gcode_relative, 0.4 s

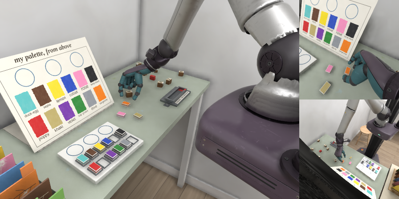R 553 6 54, -16 37 -92, 92 39 0, 26, tips 15 18 124, 15 75 126, 6 44 74, -10 40 66, -21 39 60. Base. Camera -51 503 496, 60 -62 -50, -69 -72 6

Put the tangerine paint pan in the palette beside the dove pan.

G91 G1 X2.2 Y-0.3 Z-6.1 A0.0 B-0.4 C0.1 S25.9
